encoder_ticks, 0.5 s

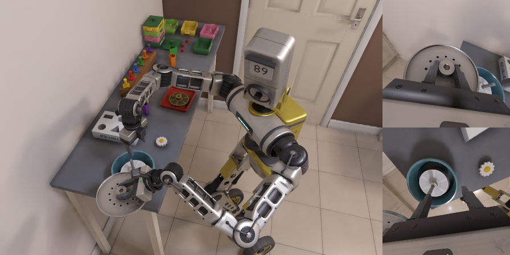R joints 101 29 -85 79 -83 102 -74, 507 -140 161, 1 0 -100, -81 -59 0, 72. L joints 68 25 -52 96 42 -68 30, 617 47 180, 76 -38 -53, -45 -89 1, 35. Torso joints 356. Base. Camera 613 613 1044, -28 -62 -73, -91 42 0
3200,2373,1086,2942,1109,3211,1200,72,2822,2335,1458,3137,2521,1277,2394,35,356,0,0,2048

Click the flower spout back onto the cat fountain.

3189,2611,1092,3257,1144,3200,1279,72,2821,2226,1416,3152,2507,1279,2395,25,357,0,0,2048
